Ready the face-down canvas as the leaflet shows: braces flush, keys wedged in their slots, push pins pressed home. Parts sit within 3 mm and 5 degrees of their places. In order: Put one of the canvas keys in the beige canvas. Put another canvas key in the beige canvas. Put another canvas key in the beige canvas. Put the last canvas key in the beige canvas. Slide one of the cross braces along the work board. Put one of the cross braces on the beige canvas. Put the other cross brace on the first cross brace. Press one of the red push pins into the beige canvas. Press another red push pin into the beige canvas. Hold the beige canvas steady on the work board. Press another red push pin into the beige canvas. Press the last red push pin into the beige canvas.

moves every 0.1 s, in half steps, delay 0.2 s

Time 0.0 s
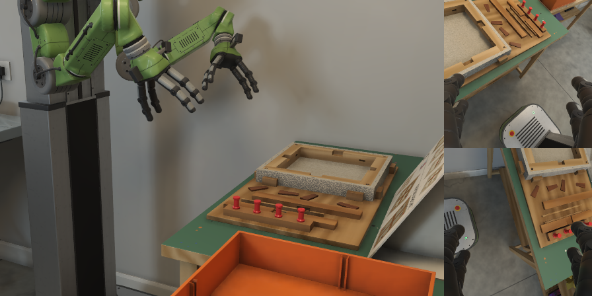C517 R473570558548586515572471437126t518426647i518574647m482574647r482426647e394556592 L508569632513571430411476460126t518574647i518426647m482426647r482574647e431558665

hold
L502516490496494511500
L508542474488486527500
L514566463484480538500
L513578461484476542500
L512588464489474543500
L508598465493472543500
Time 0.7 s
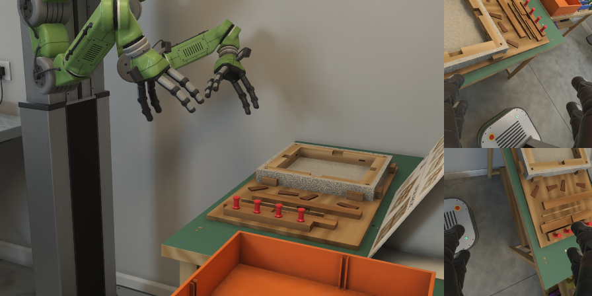C517 R473570558548586515572471437126t518426647i518574647m482574647r482426647e394556592 L510579626506567426423456454126t518574647i518426647m482426647r482574647e433559666

L501608469499470540500
L494616472502468539500
L486624478508468536500
L478630486513470534500
L467634495518472529500
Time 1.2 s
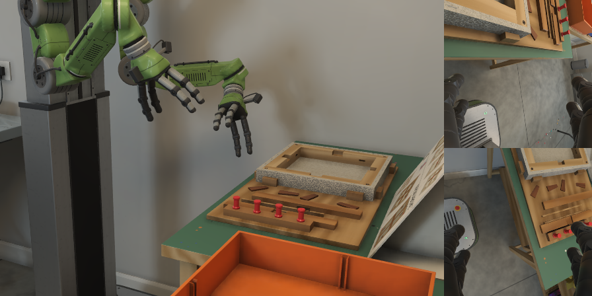C517 R473570558548586515572471437126t518426647i518574647m482574647r482426647e394556592 L510610617500566425463430439126t518574647i518426647m482426647r482574647e434562669

L458636504521474526500
L448634515523476522500
L440630523526478519500
L434624533529482515500
L431616541531486510500
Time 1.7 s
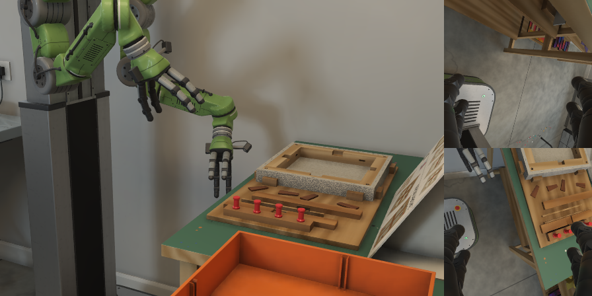C517 R473570558548586515572471437126t518426647i518574647m482574647r482426647e394556592 L499646618497579438494438422126t518574647i518426647m482426647r482574647e433563672

L427604547529490506500
L425592552528492505500
L427580556528494503500
L432570558527498501500
L436560558523502498500
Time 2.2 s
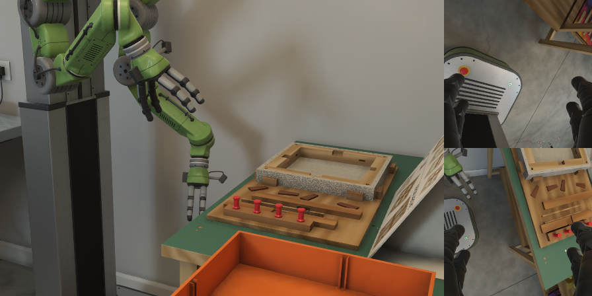C517 R473570558548586515572471437126t518426647i518574647m482574647r482426647e394556592 L480673631496591460506460409126t518574647i518426647m482426647r482574647e430563676

L442548555521502497500
L448538550518502496500
L453530546516504497500
L463524539513504499500
L471518533510504498500
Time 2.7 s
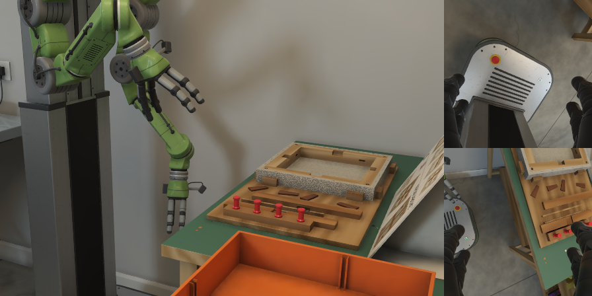C517 R473570558548586515572471437126t518426647i518574647m482574647r482426647e394556592 L466685645497597475504475403126t518574647i518426647m482426647r482574647e427562679

L479512525507502497500
L486506517505502497500
L492502510
hold
L500500500
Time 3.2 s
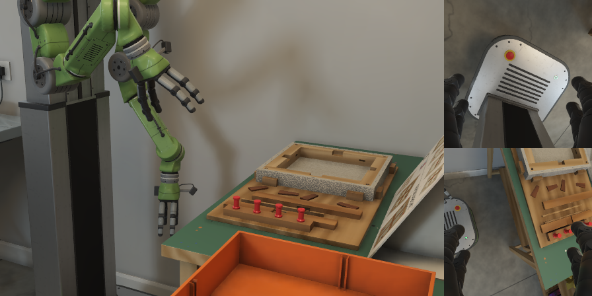C517 R473570558548586515572471437126t518426647i518574647m482574647r482426647e394556592 L460689652498598482500482402126t518574647i518426647m482426647r482574647e425561682

hold
hold
L500500500
Re503508497
Re508516494 Le496504502
hold
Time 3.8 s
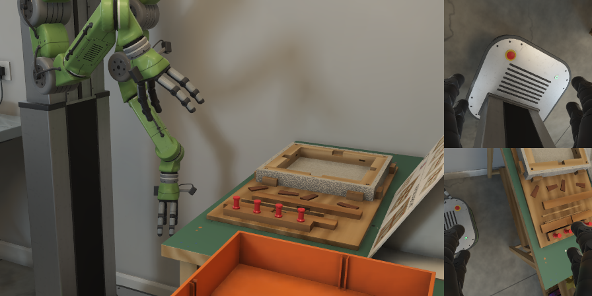C517 R473570558548586515572471437126t518426647i518574647m482574647r482426647e394556592 L460689652498598482501482402126t518574647i518426647m482426647r482574647e425561682

hold
hold
hold
B501499505
B503497515
B506496526
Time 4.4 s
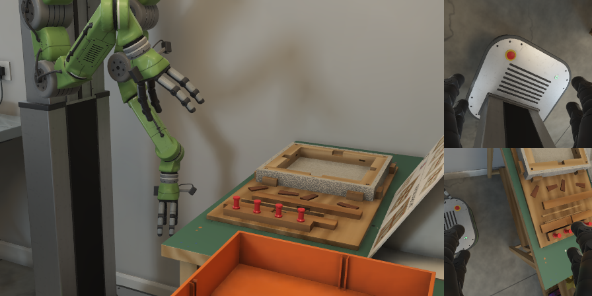C517 R473570558548586515572470438126t518426647i518574647m482574647r482426647e395558591 L460689652498598482501482402126t518574647i518426647m482426647r482574647e425562682

B509494537
B512492547
B514490555
B515490563
B517489570
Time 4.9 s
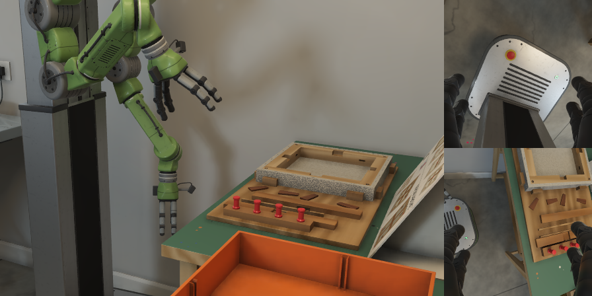C517 R484569562546586521579470447126t518426647i518574647m482574647r482426647e402558586 L460689653501598482513482402126t518574647i518426647m482426647r482574647e422562679

B518488575
B519487579
B520487581
B520487582
B520487581
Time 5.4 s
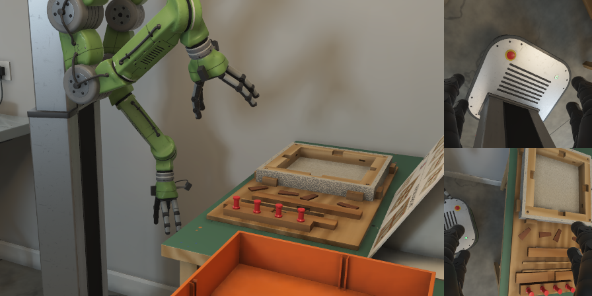C517 R509570576538586533592470473126t518426647i518574647m482574647r482426647e425558574 L458689656506598483541482411126t518574647i518426647m482426647r482574647e414562669

B519488579
B519488575
B517489569
B515490563
B513491555
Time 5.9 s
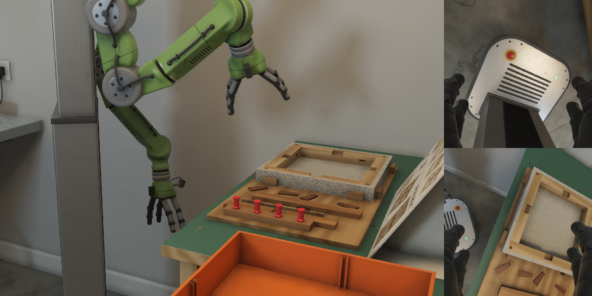C517 R528570596527586543596471499126t518426647i518574647m482574647r482426647e447558570 L457689658510598485565482426126t518574647i518426647m482426647r482574647e411562658

B511492546
B509494537
B506496527
B504497515
hold
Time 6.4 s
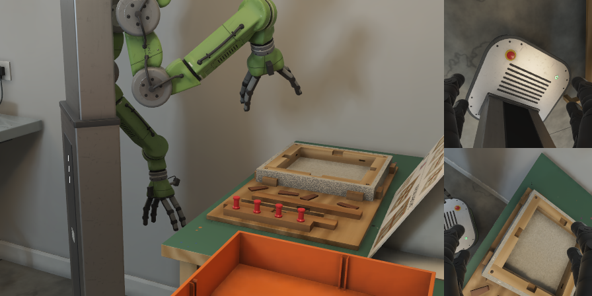C517 R536570609520586546594471515126t518426647i518574647m482574647r482426647e460558571 L456689659512598487576482437126t518574647i518426647m482426647r482574647e410562652

hold
hold
hold
hold
hold
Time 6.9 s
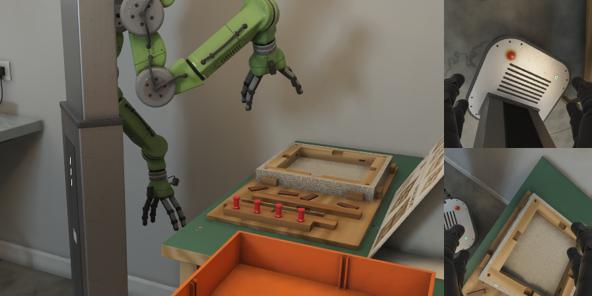C517 R536570610519586547594470515126t518426647i518574647m482574647r482426647e461558571 L456689659513598487576482438126t518574647i518426647m482426647r482574647e410562652

E495500
E475501
E443503
E409504
E383505
E372506
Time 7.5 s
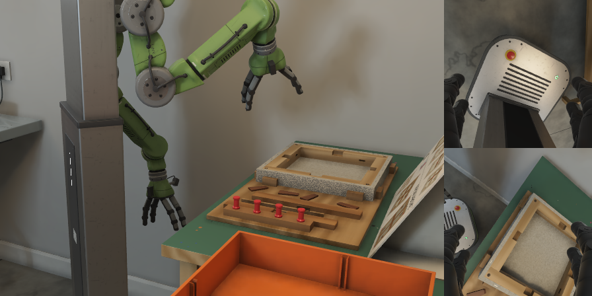C517 R536570610519586547594471515126t518426647i518574647m482574647r482426647e461558571 L456689659512598487576482438126t518574647i518426647m482426647r482574647e410562652

E377505
E399504
E434503
hold
hold
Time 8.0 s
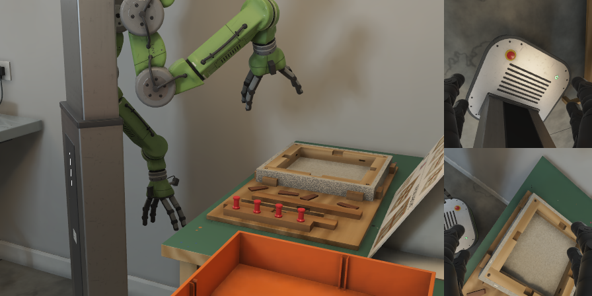C517 R536570610519586547594471515126t518426647i518574647m482574647r482426647e461558571 L456689659512598487576482438126t518574647i518426647m482426647r482574647e410562652

hold
hold
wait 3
R501500497
R508504488497504497500
R519508473491510495500
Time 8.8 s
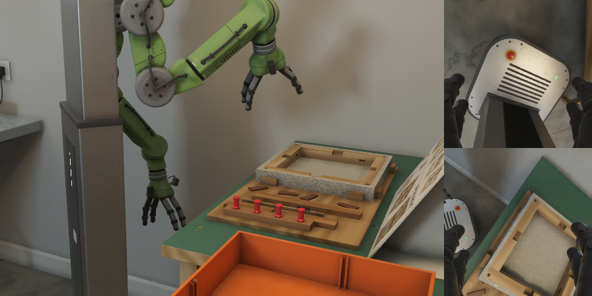C517 R536570610519586547594471515126t518426647i518574647m482574647r482426647e461558571 L456689659512598487576482438126t518574647i518426647m482426647r482574647e410562652

R530512456486514491500
R538516438480518488500
R545518418473524487500
R547518396468530485500
R546514372461534483500
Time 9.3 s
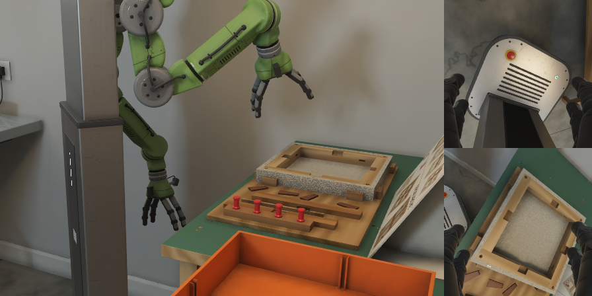C517 R545573596532590530593464507126t518426647i518574647m482574647r482426647e460559573 L456689659513598487576482438126t518574647i518426647m482426647r482574647e410562652

R540508349452538482500
R525500329445540485500
R508490312439542487500
R485478304434542491500
R464464304428540496500
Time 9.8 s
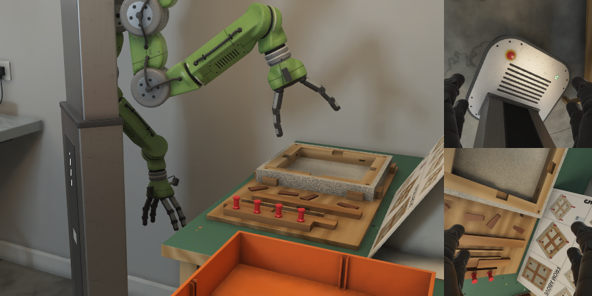C517 R553575553546586479588452495126t518426647i518574647m482574647r482426647e459560577 L456689659513598487576482438126t518574647i518426647m482426647r482574647e410562652

R446450313422536503500
R432440333420532510500
R428432356421524518500e484494524
R433430384424516526500e482492526
R447434414426508531500e480490525
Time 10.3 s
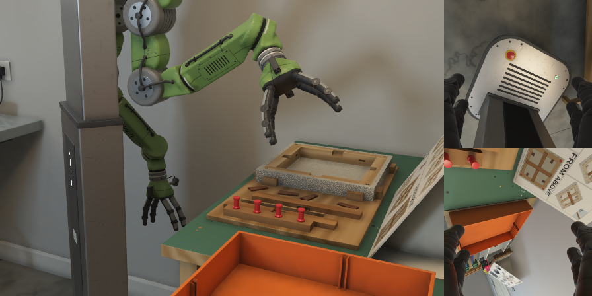C517 R541563509531558425588452500126t518426647i518574647m482574647r482426647e457560582 L456689659513598487576482438126t518574647i518426647m482426647r482574647e410562652

R466440440430498536500e480492525
R488450464434488541500e479488528 Le500502500
R507466484440480545500e479488528
R525484503444472550500e479486530
R542502520450464554500e479484530 Le503500501
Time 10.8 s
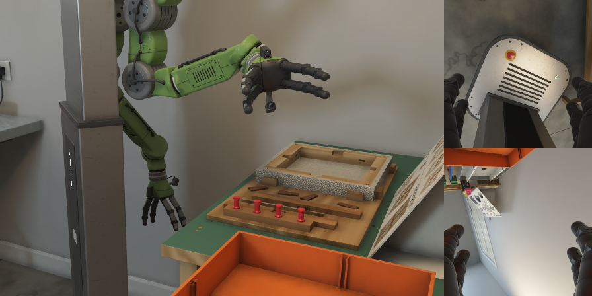C517 R532545490525507403597494524126t518426647i518574647m482574647r482426647e452557591 L456689659513598487576482438126t518574647i518426647m482426647r482574647e411562652

R555522536454458557500e482482531 Le502502499
R565538552458454557500e487484527 Le499504498
R575550565463448558500e492488523
R583554575464444557500e500490517 Le500502500
R586554582464440555500
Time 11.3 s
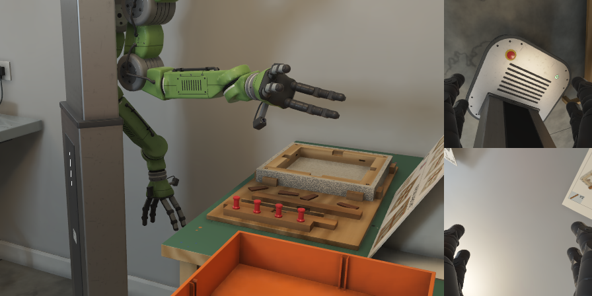C517 R547551501560492420571553547126t518426647i518574647m482574647r482426647e448553597 L456689659512598487576482438126t518574647i518426647m482426647r482574647e411562652

R588548586461438554500
R586538589458436553500
R582532588455436550500
R572526584453436549500
R560524575449438546500
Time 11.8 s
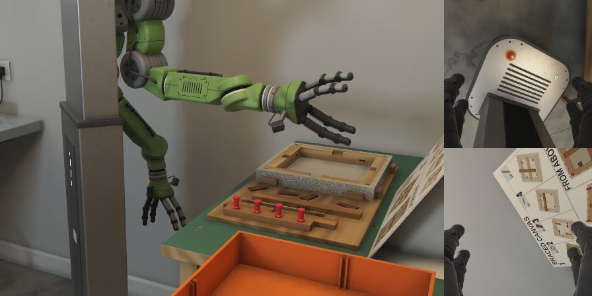C517 R570563524592508462510591541126t518426647i518574647m482574647r482426647e452552595 L456689659513598487576482438126t518574647i518426647m482426647r482574647e410562652

R545524564449440546500e543498468 Le500502500
R529524553448442544500e543492466 Le500502500
R514526542450446543500e543490466 Le500502500
R502526527452450542500e541490467 Le500502500
R491526514453454544500e539488468 Le500502500
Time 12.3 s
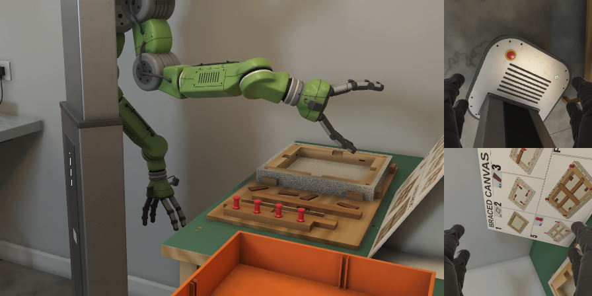C517 R581570541592538501462592489126t518426647i518574647m482574647r482426647e462552587 L456689659512598487576482438126t518574647i518426647m482426647r482574647e410562652

R479524502455458544500e538486470 Le500502500
R472518489459462542500e535486473
R467512481462466539500e531484475 Le503500501
R461508472463470538500e528482478 Le500502500
R457502467465472537500e524484480
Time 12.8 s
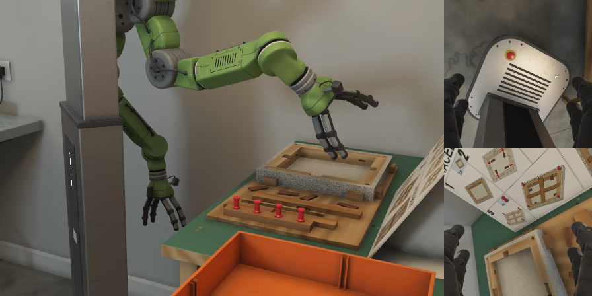C517 R574577540569572509446560440126t518426647i518574647m482574647r482426647e471548580 L456689659512598487576482438126t518574647i518426647m482426647r482574647e411562652

R458496465466474535500e523482482 Le503500501
R458492465469478531500
R460490464475482529500
R463486467479484528500
R467484470480486525500
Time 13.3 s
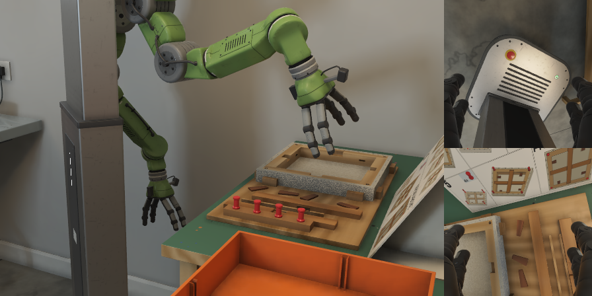C517 R562577531544590498450523417126t518426647i518574647m482574647r482426647e476544576 L456689659512598487576482438126t518574647i518426647m482426647r482574647e411561652

R470486473482490520500
R474486478487492516500
R479490485490494513500
R487492490493496509500
R494496496
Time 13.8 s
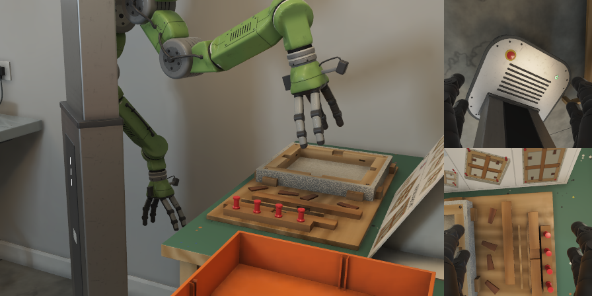C517 R555573524529595488456502410126t518426647i518574647m482574647r482426647e479541574 L456689659512598487576482438126t518574647i518426647m482426647r482574647e411561652

R497498499499498503500
hold
hold
R512504497499494498500t500503500i500497500m500497500r500503500
R524510495499486498500t500509500i500491500m500491500r500509500
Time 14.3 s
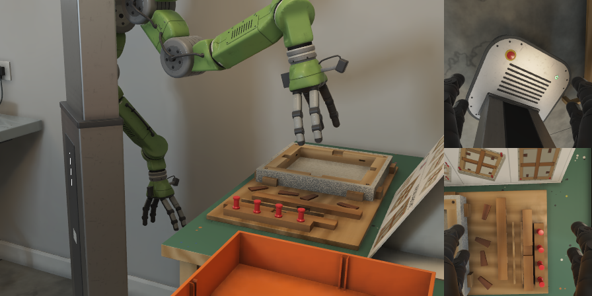C517 R554573523527596487457500410126t518426647i518574647m482574647r482426647e480541574 L456689659512598487576482438126t518574647i518426647m482426647r482574647e411561652

R530512495499482496500t500512500i500488500m500488500r500512500
R531514496499482496500t500510500i500489500m500489500r500511500
R529512497499482496500t500507500i500489500m500489500r500511500
R525512499499482496500t500505500i500489500m500489500r500511500
R522512500500480494500t500505500i500489500m500489500r500511500
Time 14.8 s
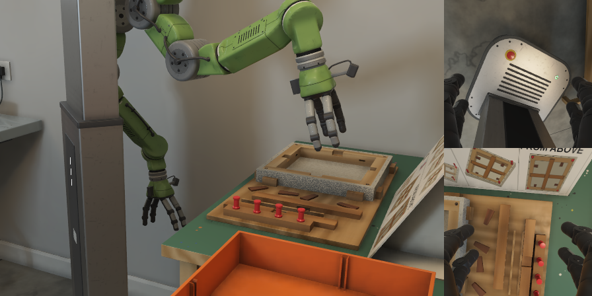C517 R561576522530595491471500404103t518440647i518559647m482559647r482441647e484543571 L456689659512598487576482438126t518574647i518426647m482426647r482574647e411561652

R516514502500480496500t500506500i500489500m500489500r500511500
R513512506499482496500t500507500i500489500m500489500r500511500
R512512508499482496500t500508500i500489500m500489500r500511500
R509514512500480496500t500509500i500489500m500489500r500512500
R505514513500480496500t500509500i500488500m500488500r500512500
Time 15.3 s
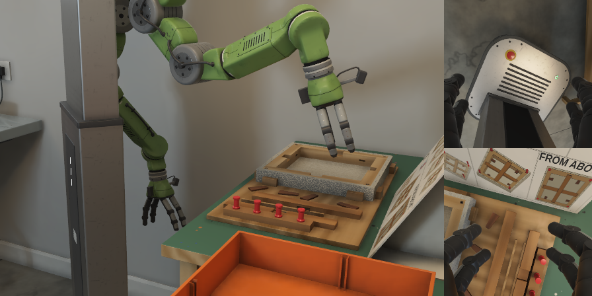C517 R566580523535594496488500401076t518450647i518542647m482542647r482458647e485545569 L456689659512598487576482438126t518574647i518426647m482426647r482574647e411561652

R503514514500480494500t500509500i500488500m500488500r500512500
R501512514500480496500t500509500i500487500m500488500r500512500
R498514516500480496500t500512500i500487500m500487500r500513500
R498514518500480496500t500512500i500494500m500494500r500506500
R498514518500480496500t500513499i500494499m500494499r500506499
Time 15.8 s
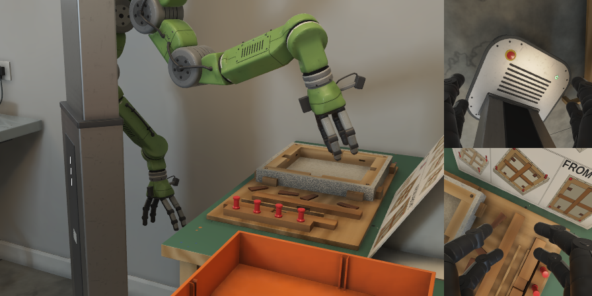C517 R567583527539592503507500400043t518465647i518524647m482524647r482476647e484547570 L456689659512598487576482438126t518574647i518426647m482426647r482574647e411561652

R497514519500480496500t500512499
R495514519500480496500t500505498i500489497m500489497r500511497
R495514519501480497500t500501500i500499500m500498500r500501500
R495514521501480497500t500501500i500499500m500499500r500501500
R494514522500480496500t500510498i500490496m500490496r500510496
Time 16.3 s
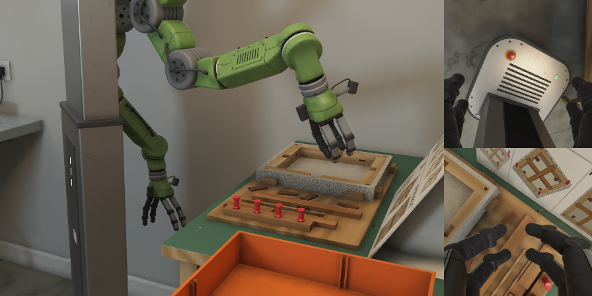C517 R566587531541591510524500403020t518479646i518515645m482515645r482485645e482548572 L456689659512598487576482438126t518574647i518426647m482426647r482574647e411561652

R494514522502480495500t500500501i500502501m500502501r500498501
R493514520503480497500t500501500i500500501m500499500r500500501
R491514521501480497500t500498502i500507503m500507503r500493503
R492514523501480497500i500504501r500496501
R492514523503480497500m500504501
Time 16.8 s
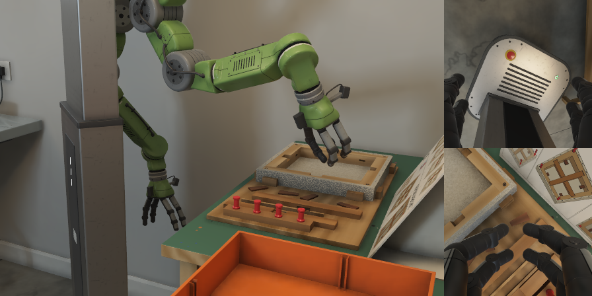C517 R565591537541589519543500410017t518482646i518515646m482514646r482485646e480549573 L456689659512598487576482438126t518574647i518426647m482426647r482574647e411561652

R492514523503480497500
R492514523503480497500
R492514523503480497500
R490514523503480497500
R488514524501480497500
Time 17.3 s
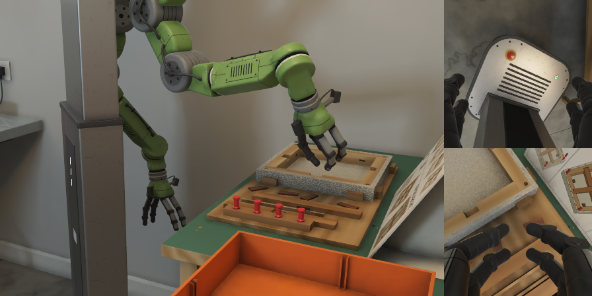C517 R563595543540588528557500418019t518482647i518518647m482518647r482482647e479550574 L456689659512598487576482438126t518574647i518426647m482426647r482574647e411561652

R485514527501480497500
R485514527503480497500
R484514526503482497500
R486518525504484499500
R487526522504486499500
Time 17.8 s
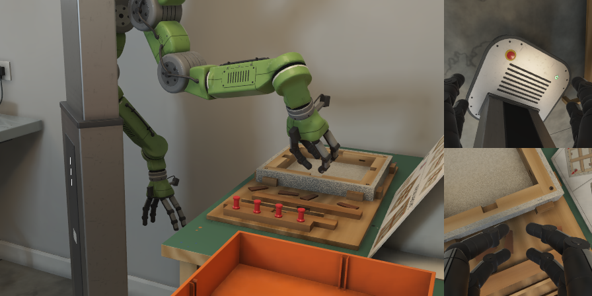C517 R559599551536586537572500431019t518482647i518518647m482518647r482482647e477551576 L456689659512598487576482438126t518574647i518426647m482426647r482574647e411561652

R489534517502488499500
R493544509500492500500e497518503
R496548506500496500500
R499532503
hold
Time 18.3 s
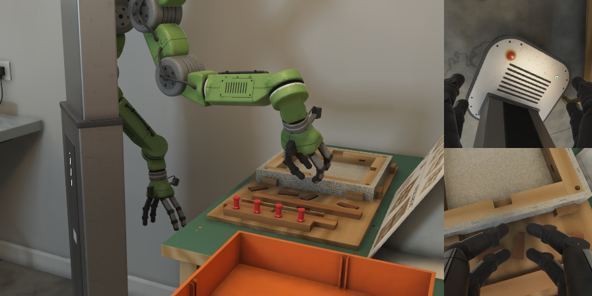C517 R556609555533585541578500438019t518482647i518518647m482518647r482482647e476554577 L456689659513598487576482438126t518574647i518426647m482426647r482574647e410562652

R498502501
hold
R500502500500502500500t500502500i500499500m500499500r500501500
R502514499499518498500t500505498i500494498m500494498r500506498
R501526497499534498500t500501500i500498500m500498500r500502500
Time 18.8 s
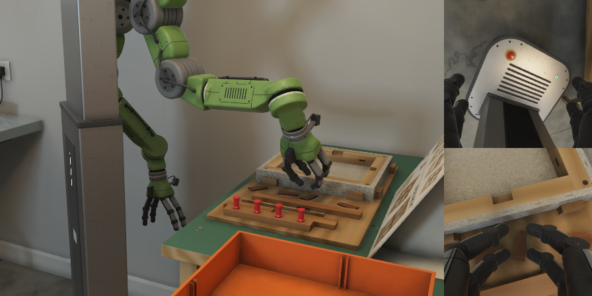C517 R556610555533585541578500437019t518482647i518518647m482518647r482482647e476554577 L456689659513598487576482438126t518574647i518426647m482426647r482574647e410562652

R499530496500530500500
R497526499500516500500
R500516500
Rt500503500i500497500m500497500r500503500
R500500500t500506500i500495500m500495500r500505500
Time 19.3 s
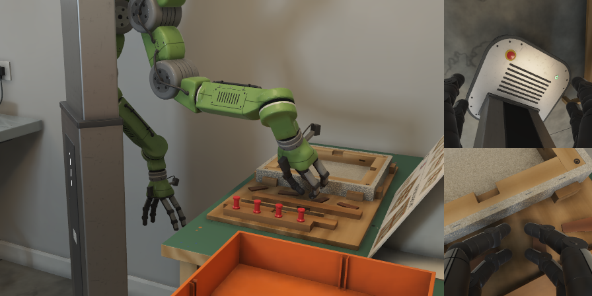C517 R557617554540585535565500424015t518484647i518516647m482516647r482484647e472556580 L456689659513598487576482438126t518574647i518426647m482426647r482574647e410562652

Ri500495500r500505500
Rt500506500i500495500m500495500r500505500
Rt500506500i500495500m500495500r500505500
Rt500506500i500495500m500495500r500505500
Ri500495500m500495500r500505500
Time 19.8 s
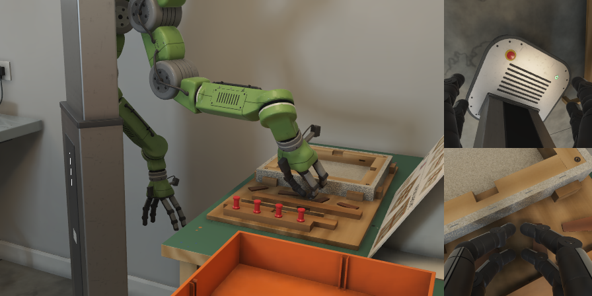C517 R557617554540585534565500424001t518492647i518509647m482509647r482491647e472556580 L456689659512598487576482438126t518574647i518426647m482426647r482574647e410562652

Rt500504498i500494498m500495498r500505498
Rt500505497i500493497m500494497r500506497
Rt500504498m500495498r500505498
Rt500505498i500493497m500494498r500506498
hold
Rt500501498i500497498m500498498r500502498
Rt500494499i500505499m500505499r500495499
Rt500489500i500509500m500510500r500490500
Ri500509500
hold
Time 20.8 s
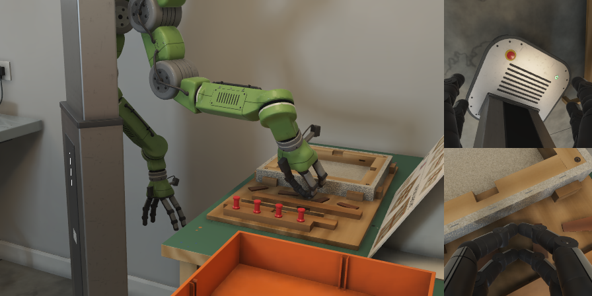C517 R557617554540585534565500424001t518491646i518509646m482508646r482492646e472556580 L456689659512598487576482438126t518574647i518426647m482426647r482574647e410562652

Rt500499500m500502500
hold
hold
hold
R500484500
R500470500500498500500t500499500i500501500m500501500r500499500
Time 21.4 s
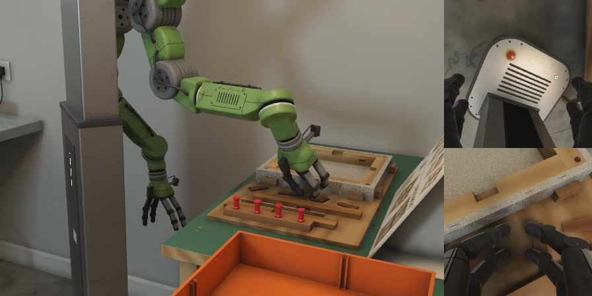C517 R557617554540585534565500424016t518484647i518516646m482516646r482484647e472556580 L456689659512598487576482438126t518574647i518426647m482426647r482574647e410562652

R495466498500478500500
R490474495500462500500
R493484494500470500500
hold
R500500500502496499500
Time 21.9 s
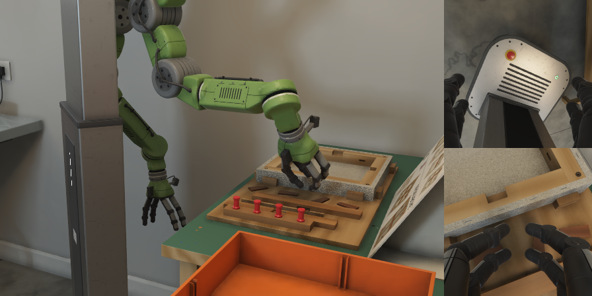C517 R556611554536585539575499434018t518483647i518517646m482516646r482483647e474554578 L456689659513598487576482438126t518574647i518426647m482426647r482574647e410562652

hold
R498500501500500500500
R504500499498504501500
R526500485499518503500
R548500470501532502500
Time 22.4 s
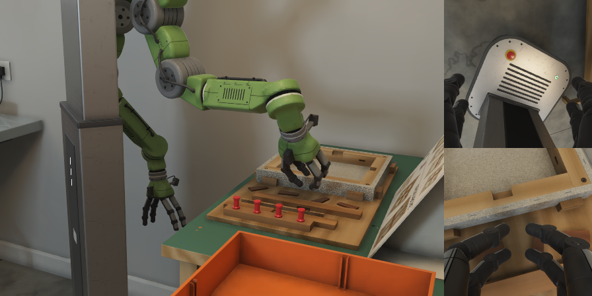C517 R555610553533584542578500438018t518483647i518517646m482517646r482483647e476554577 L456689659512598487576482438126t518574647i518426647m482426647r482574647e410562652

R540500476500524500500
hold
hold
R498498501500502500500
hold
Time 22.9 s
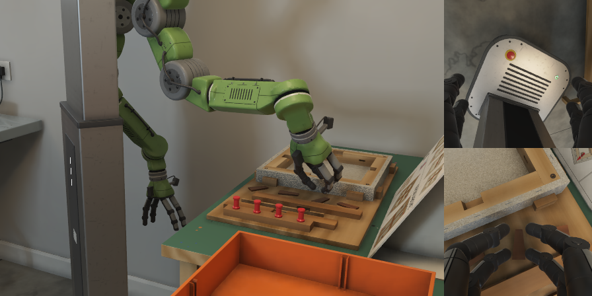C517 R563611549539585536568500426018t518483647i518517646m482517646r482483647e479555575 L456689659512598487576482438126t518574647i518426647m482426647r482574647e410562652

hold
R501514502499504498500t500499500i500501500m500501500r500499500
R499528503499506498500
R499532503m500501500
R500524500500502500500
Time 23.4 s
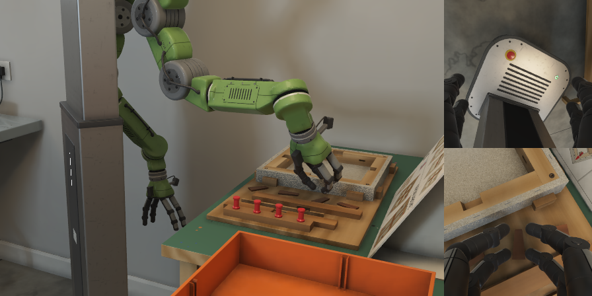C517 R563613549540585535566500425019t518483647i518518646m482517646r482483647e478555575 L456689659512598487576482438126t518574647i518426647m482426647r482574647e410562652

R500514500
hold
hold
Rt500503500i500498500m500497500r500504500
Rt500505500i500495500m500495500r500506500
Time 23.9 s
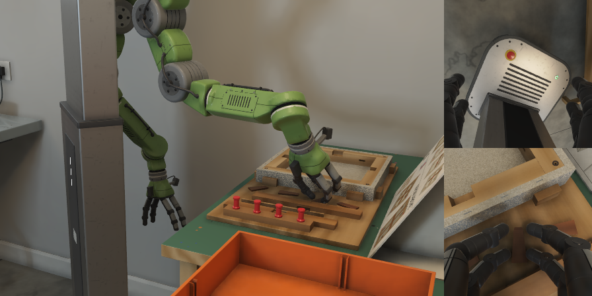C517 R563617549540585535565500424020t518482647i518518646m482518647r482482647e478556575 L456689659512598487576482438126t518574647i518426647m482426647r482574647e410562652

Rt500505500
Rt500505500i500495500m500495500r500506500
Rt500505500i500495500m500495500r500506500
Rt500505500i500495500m500495500r500501499
Rt500505500i500495500m500494500r500500499
Rt500505500i500495500m500499499
